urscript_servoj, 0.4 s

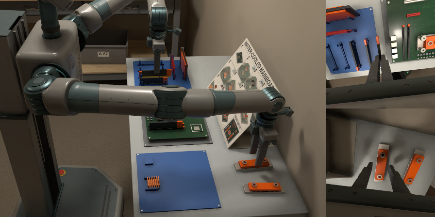R joints 101 18 -120 42 -63 81 10, 813 -265 900, 0 0 -100, 15 -99 0, 50. L joints 114 45 -101 132 107 -84 90, 440 195 973, -1 1 -100, 11 -99 -1, 6. Torso joints 618. Base. Camera 444 -1229 1863, 2 79 -61, 100 0 4
servoj([1.7685, 0.3192, -2.0908, 0.7343, -1.1021, 1.4115, 0.1805]) # right
rq_move(156) # right
servoj([1.9966, 0.7936, -1.7669, 2.2986, 1.8672, -1.4703, 1.5711]) # left
rq_move(244) # left
set_torso([0.618])
set_base([0.000, 0.000, 0.0000])

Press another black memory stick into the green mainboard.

servoj([1.7681, 0.3205, -2.0909, 0.7368, -1.1022, 1.4097, 0.1815]) # right
servoj([1.9686, 0.4451, -1.7345, 2.1228, 1.8838, -1.3974, 1.7329]) # left
rq_move(255) # left
set_torso([0.619])
set_base([0.000, 0.000, -0.0003])
